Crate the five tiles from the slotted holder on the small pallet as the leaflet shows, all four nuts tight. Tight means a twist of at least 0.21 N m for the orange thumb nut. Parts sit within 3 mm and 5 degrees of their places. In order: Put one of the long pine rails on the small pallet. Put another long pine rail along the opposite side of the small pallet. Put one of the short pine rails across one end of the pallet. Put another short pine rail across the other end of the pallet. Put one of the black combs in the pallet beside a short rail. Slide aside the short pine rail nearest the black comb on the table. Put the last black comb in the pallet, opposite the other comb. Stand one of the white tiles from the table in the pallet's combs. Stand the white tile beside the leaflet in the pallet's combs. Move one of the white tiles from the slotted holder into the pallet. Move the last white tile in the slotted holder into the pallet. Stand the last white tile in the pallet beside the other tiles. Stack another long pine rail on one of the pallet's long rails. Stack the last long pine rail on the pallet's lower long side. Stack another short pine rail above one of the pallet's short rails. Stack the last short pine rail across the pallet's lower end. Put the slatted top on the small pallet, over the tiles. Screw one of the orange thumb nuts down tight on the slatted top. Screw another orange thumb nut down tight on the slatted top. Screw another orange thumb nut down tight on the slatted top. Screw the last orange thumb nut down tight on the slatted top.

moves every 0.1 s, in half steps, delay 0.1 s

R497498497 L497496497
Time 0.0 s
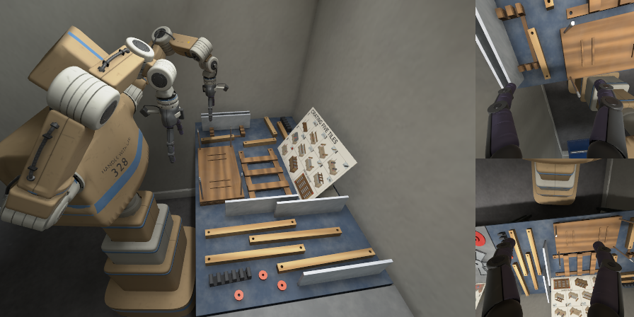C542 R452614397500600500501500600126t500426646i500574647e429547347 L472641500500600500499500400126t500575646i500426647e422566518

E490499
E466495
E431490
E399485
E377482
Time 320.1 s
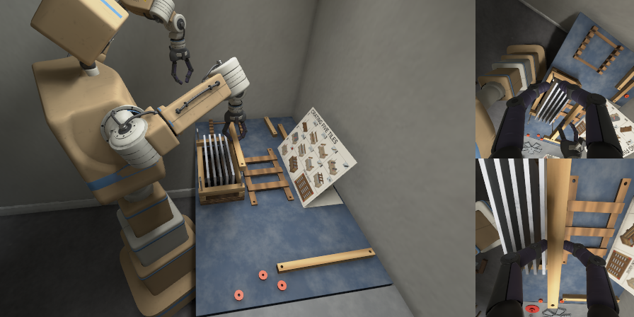C542 R502648450500600500599500516019t500483645i500518645e496558398 L441604503500600500577500564014t500516646i500485646e384525505

R501498494
R501498492
R501498494
hold
hold
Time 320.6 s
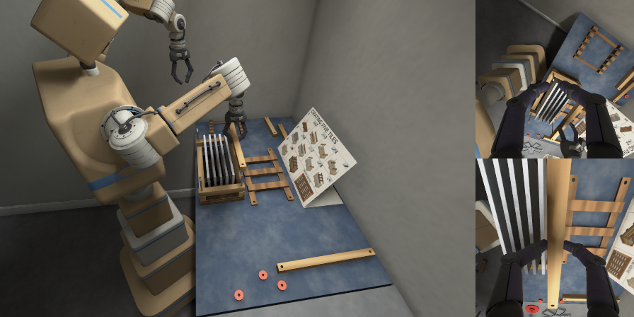C542 R502648449500600500599500516019t500483645i500518645e496558398 L441604503500600500577500564014t500516646i500485646e384525505

R499508494500500498500
R500518492
R498514491500502498500
hold
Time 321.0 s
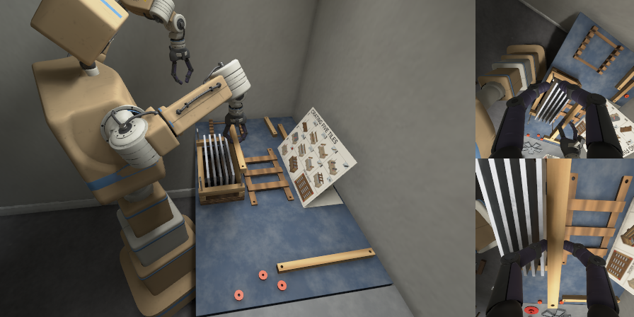C542 R502651448501600500599499516019t500483645i500518645e497560398 L441604503500600500577500564014t500516646i500485646e384525505

hold
R498496498
Rt500523489i500462478
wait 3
R498498498
R498500500
R498504498
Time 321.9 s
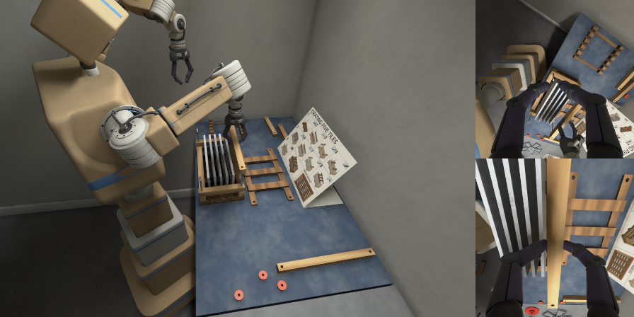C542 R502651449501600500599499515019t500483645i500518645e497560398 L441604503500600500577500564014t500516646i500485646e384525505

R498506498
R499508496
R498508498
R499508496
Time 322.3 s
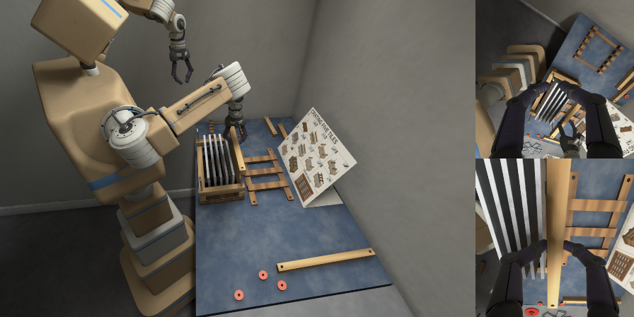C542 R502653449501600500599499515019t500483645i500518645e497561398 L441604503500600500577500564014t500516646i500485646e384525505

R498508498
R499508496
R498508498
R498508498
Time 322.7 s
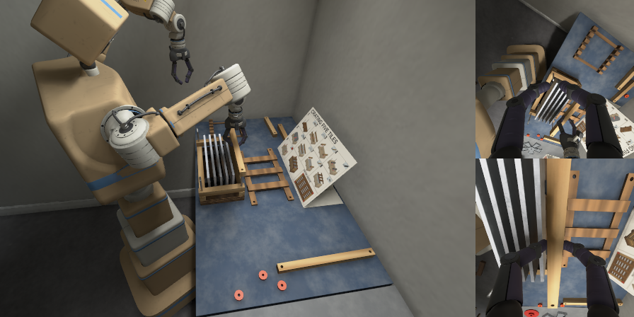C542 R502655449501600500599499515019t500483645i500518645e497563399 L441604503500600500577500564014t500516646i500485646e384525505

R498508498
R499508496
R499508496
R499508496
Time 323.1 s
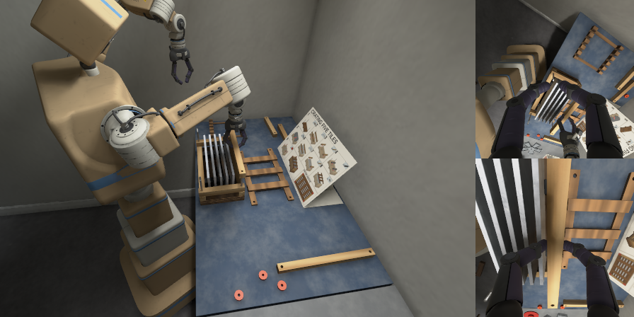C542 R502658449501600500599499515019t500483645i500518645e497564399 L441604503500600500577500564014t500516646i500485646e384525505

R498508498
R498508498
R496506497
hold
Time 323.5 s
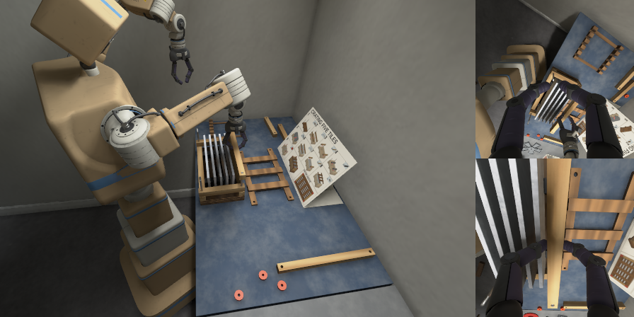C542 R502660449501600500599499515019t500483645i500518645e497566399 L441604503500600500577500564014t500516646i500485646e384525505

hold
hold
R498498498t500518493i500469484
R498504498t500514495i500475488
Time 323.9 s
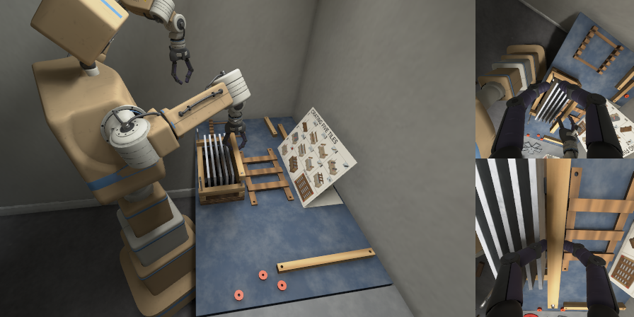C542 R502660449501600500599499515019t500482645i500518645e497566399 L441604503500600500577500564014t500516646i500485646e384525505

R498508498t500511496i500479491
R496508497t500509497i500482493
R496508497t500508498i500485495
R497508495t500507498i500487495
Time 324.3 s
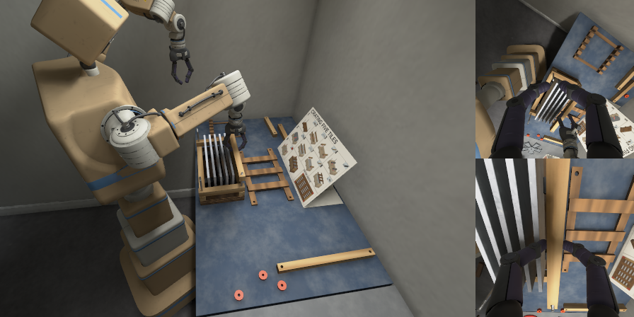C542 R502662449501600500599499515020t500481646i500518645e497567400 L441604503500600500577500564014t500516646i500485646e384525505

R497508495t500506498i500488496
R497510495
R498496498t500505498i500489496
hold
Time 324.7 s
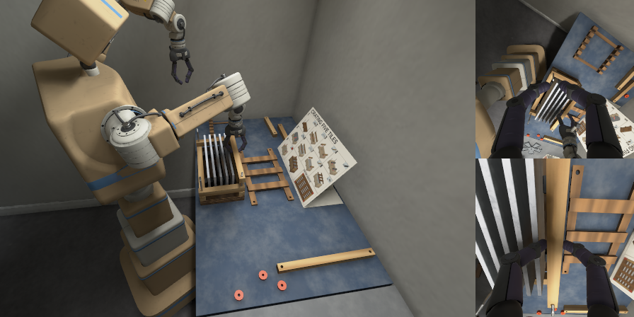C542 R502665449501600500599499515021t500481646i500519646e497569400 L441604503500600500577500564014t500516646i500485646e384525505

hold
Ri500490496
hold
hold
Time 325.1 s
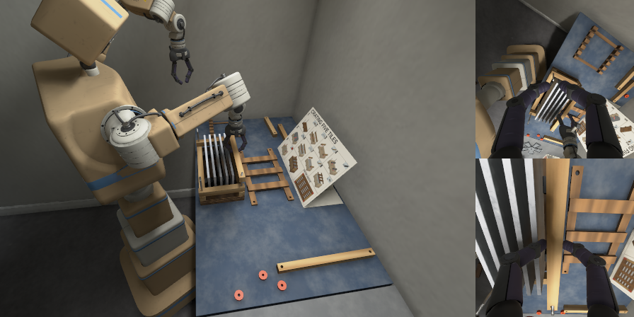C542 R502664449501600500599499515021t500480646i500519646e497568400 L441604503500600500577500564014t500516646i500485646e384525505

hold
hold
R499496496
R499498494500498500500t500505499i500491497
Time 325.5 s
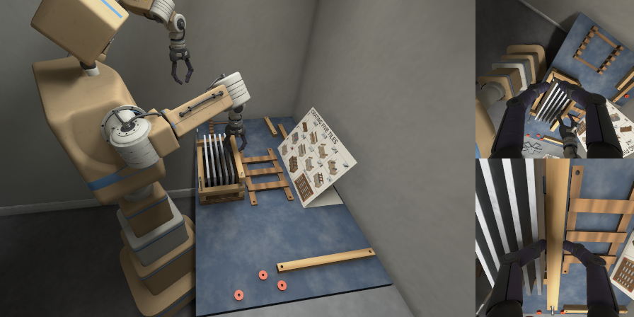C542 R502664449501600500599499515021t500480646i500519646e497568400 L441604503500600500577500564014t500516646i500485646e384525505

R499504494
R499508496
R499508496
R499504496
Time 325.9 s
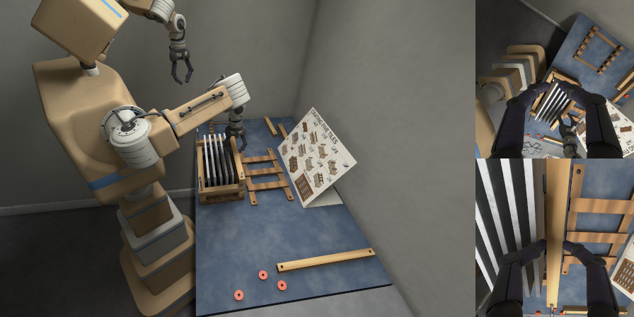C542 R502665449501600500599499516021t500480646i500519646e497569400 L441604503500600500577500564014t500516646i500485646e384525505

R499502496
hold
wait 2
R496500497
R496502499
